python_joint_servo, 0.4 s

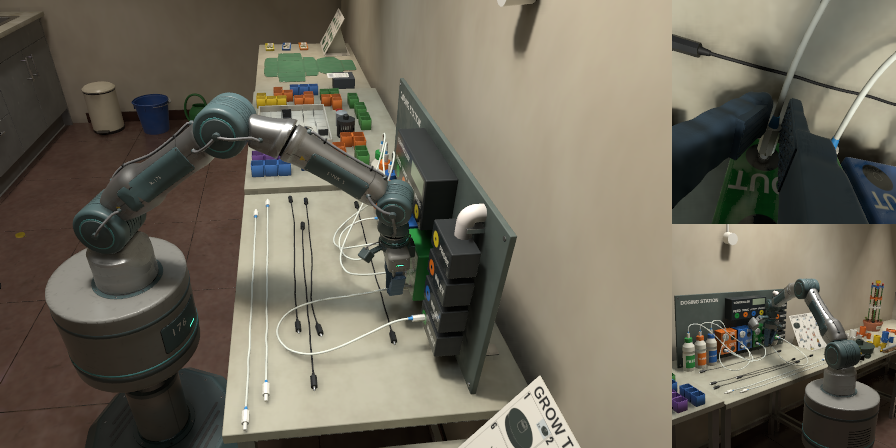R joints -9 45 74 7 58 -18, 695 128 74, 3 11 -99, -40 91 8, 11. Torso joints 85. Base. Camera 821 -759 849, -24 79 -56, 96 30 1
arm.servo_j([-0.153, 0.785, 1.292, 0.118, 1.015, -0.322])
arm.gripper.move(0.011)
torso.move(0.085)
base.move(0.000, 0.000, 0.000)

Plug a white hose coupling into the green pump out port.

arm.servo_j([-0.153, 0.779, 1.303, 0.120, 1.003, -0.324])
arm.gripper.move(0.026)
